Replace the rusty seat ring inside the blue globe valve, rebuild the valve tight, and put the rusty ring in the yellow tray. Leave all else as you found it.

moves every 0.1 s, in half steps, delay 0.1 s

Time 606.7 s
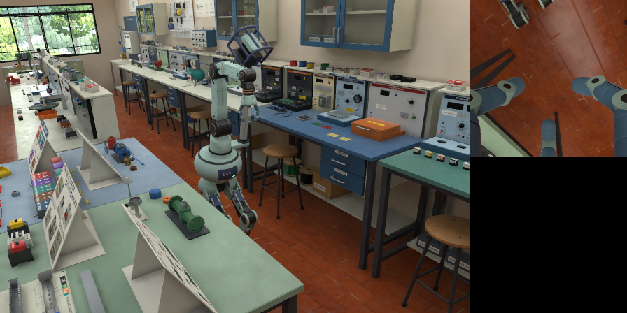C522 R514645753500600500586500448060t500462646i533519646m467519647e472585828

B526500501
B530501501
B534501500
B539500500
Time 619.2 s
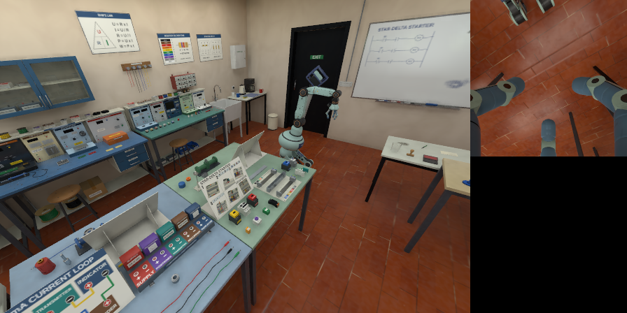C531 R759689745500600500597500477060t500462646i533519646m467519647e694629805

B534498480
B537498478
B540498476
B542498475
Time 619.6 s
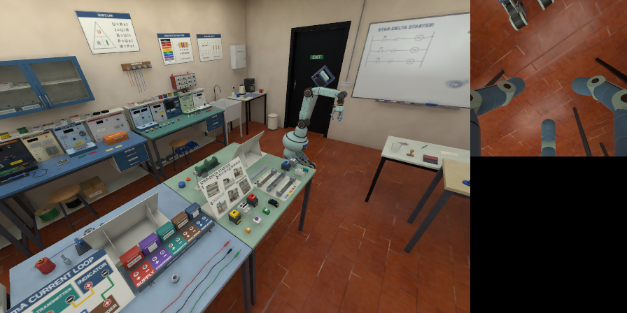C531 R765689730500600500596500471060t500462646i533519646m467519647e705629794

B545497473
B548497471
B551497469
B553497468
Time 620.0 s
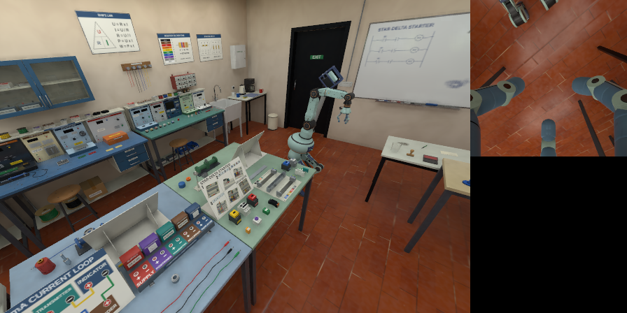C531 R774689707500600500592500462060t500462646i533519646m467519647e721629775

B556497467
B558496466
B560496465
B563496463
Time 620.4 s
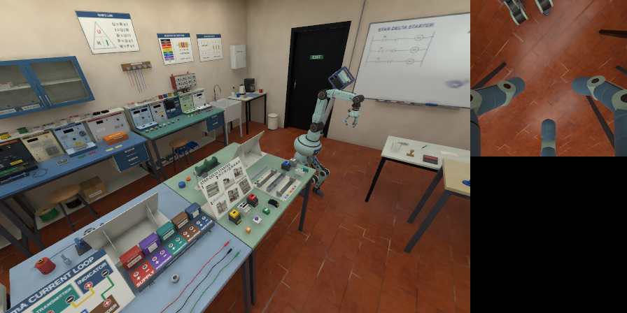C531 R780689684500600500589500454060t500462646i533519646m467519647e731629759

B565496461
B565495461
B568495460
B569495459
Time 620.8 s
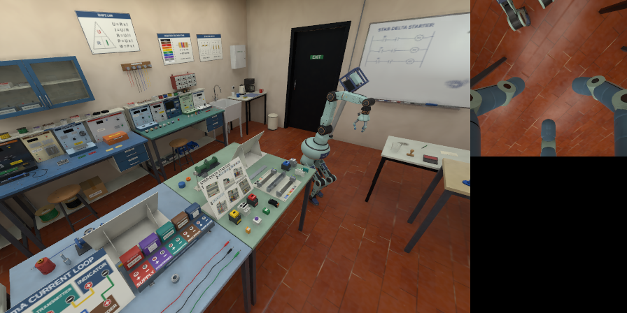C531 R784689654500600500583500444060t500462646i533519646m467519647e745629735

B571495457
B572495457
B572495457
B574494456
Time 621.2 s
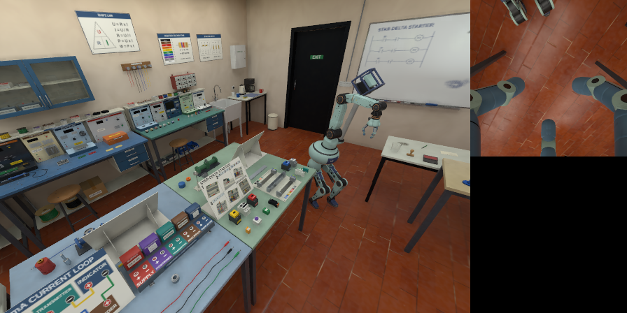C531 R785689617500600500574500432060t500462646i533519646m467519647e758629698

B575494455
B576494455
B576495455
B576495455
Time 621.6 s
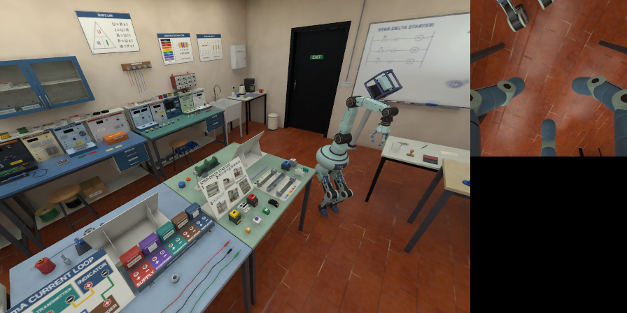C531 R781689585500600500565500424060t500462646i533519646m467519647e764629674

B577494454
B576494454
B576494455
B575495455
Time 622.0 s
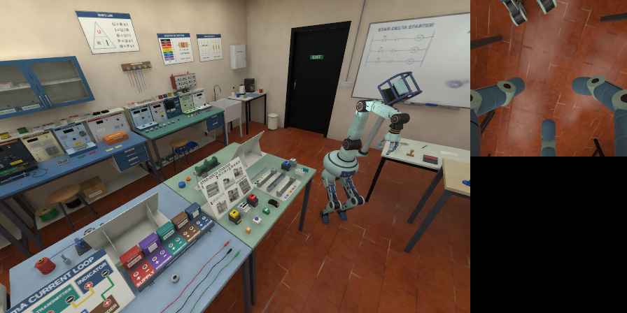C531 R772689550500600500554500416060t500462646i533519646m467519647e768629641

B575495455
B575494455
B575494456
B573495457
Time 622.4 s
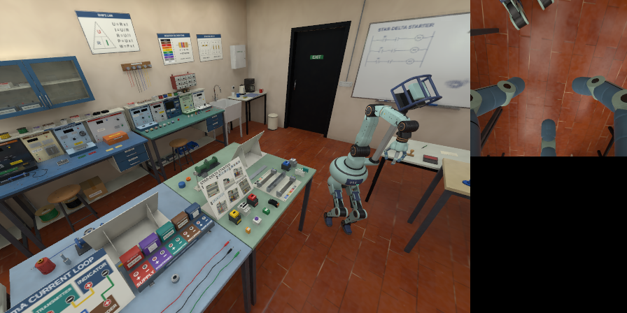C531 R759689518500600500542500409060t500462646i533519646m467519647e767629608

B573495457
B571495457
B570495458
B568495459
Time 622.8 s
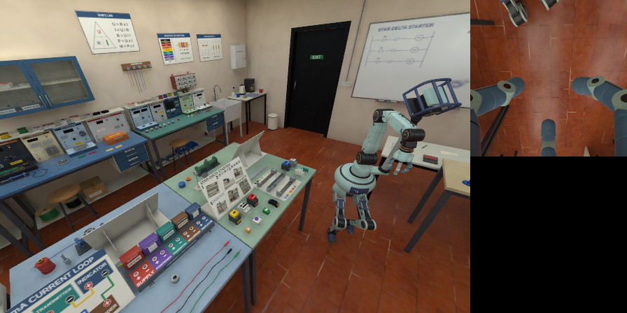C531 R742689489500600500529500404060t500462646i533519646m467519647e762629577

B566495461
B564496462
B562496463
B560496464
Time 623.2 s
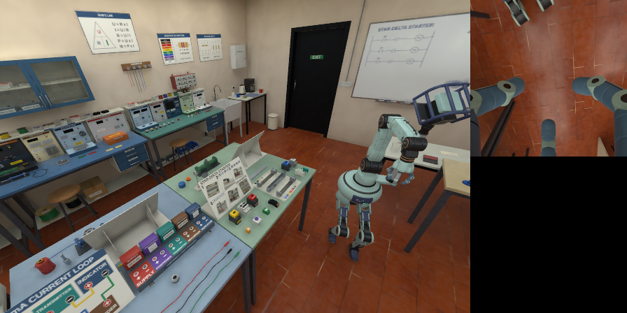C531 R723689464500600500518500402060t500462646i533519646m467519647e753629549

B558496465
B556496467
B555497468
B552497469
